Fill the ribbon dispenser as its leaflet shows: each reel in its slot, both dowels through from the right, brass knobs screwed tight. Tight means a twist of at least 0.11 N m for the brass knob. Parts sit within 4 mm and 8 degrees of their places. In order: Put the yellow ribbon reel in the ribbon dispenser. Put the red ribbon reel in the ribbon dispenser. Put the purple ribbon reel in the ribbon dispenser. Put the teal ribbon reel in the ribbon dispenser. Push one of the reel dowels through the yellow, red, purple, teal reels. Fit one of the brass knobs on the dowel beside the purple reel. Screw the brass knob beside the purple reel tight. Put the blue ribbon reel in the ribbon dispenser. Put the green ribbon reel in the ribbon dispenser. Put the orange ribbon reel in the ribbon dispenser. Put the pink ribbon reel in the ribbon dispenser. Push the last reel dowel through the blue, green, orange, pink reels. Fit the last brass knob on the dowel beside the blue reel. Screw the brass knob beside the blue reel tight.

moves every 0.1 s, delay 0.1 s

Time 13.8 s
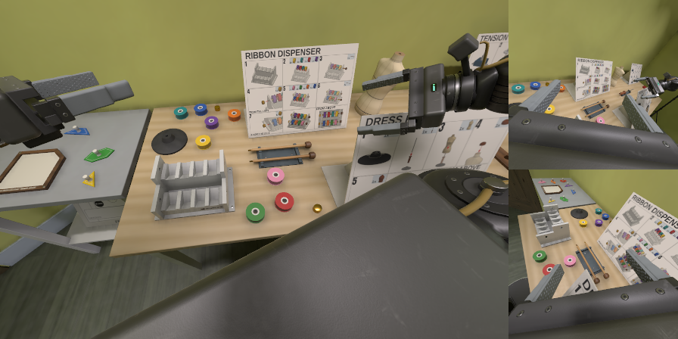C555 R561567340422550538524468592110e648529257 L445539317558518579581481445110e350546241

hold
R500498500 L500498500
R500494500e500494500 L500494500e500494500
R500489500e500488500 L500489500e500489500
R500483500e500482500 L500483500e500483500
R500479499e500480500 L500479499e500479500
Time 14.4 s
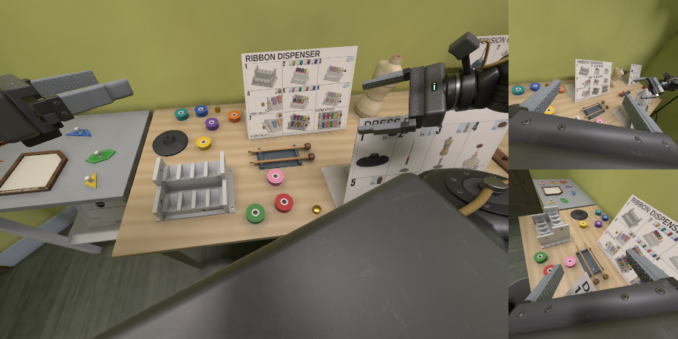C556 R561566340422550538524468592110e648529257 L445539317558518579581481445110e350546241

R500473500e500477499 L500473500e500474500
R500474500e500477499 L500474500e500475500
R500477500e500478500 L500477500e500478500
R500477500e500478500 L500477500e500478500
R500479500e500479500 L500479500e500479500
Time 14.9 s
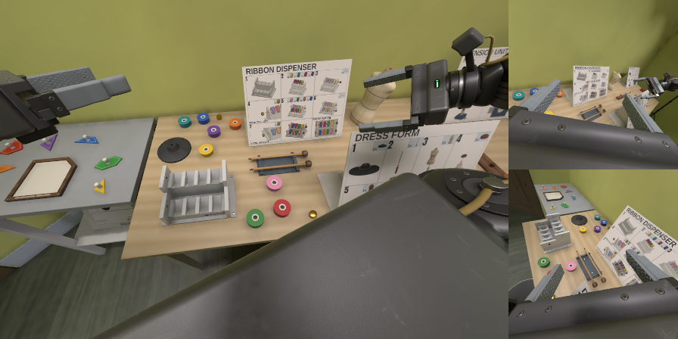C555 R561565340422551538524469592110e648530257 L445537317558518579581481445110e350546241

R500479500e500479500 L500479500e500479500
R500480500e500479500 L500480499e500480499
R500480500e500480500 L500480500e500480499
R500481500e500480500 L500481500e500481500
R500479500e500480500 L500479500e500479500
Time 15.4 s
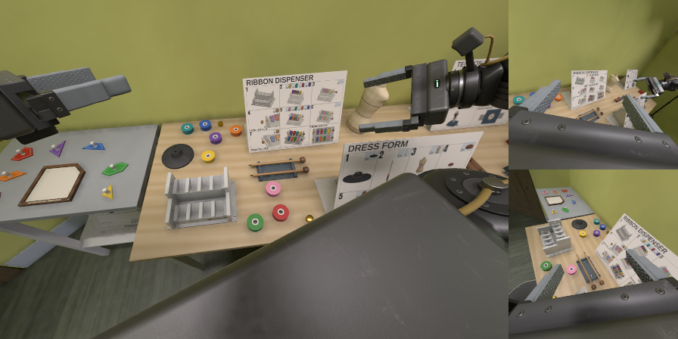C555 R561565340422550538524468592110e648529257 L445537317558518579581481445110e350546241

R500479500e500480500 L500479500e500480500
R500479500e500480500 L500479500e500480500
R500481500e500480500 L500481500e500481500
R500481500e500481500 L500481500e500481500
R500481500e500481500 L500481500e500481500
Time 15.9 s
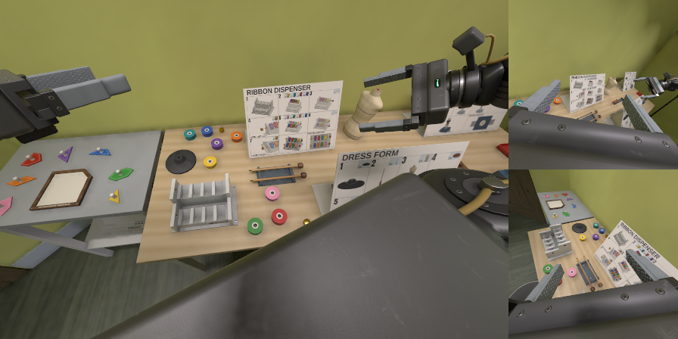C555 R561565340422550538524468592110e648529257 L445537317558518579581481445110e350546241

R500480499e500481500 L500480500e500480500
R500479499e500479500 L500479499e500479499
R500479500e500478500 L500479499e500479499
R500482500e500480501 L499482500e500482500
R499486500e501482501 L499487500e499486500
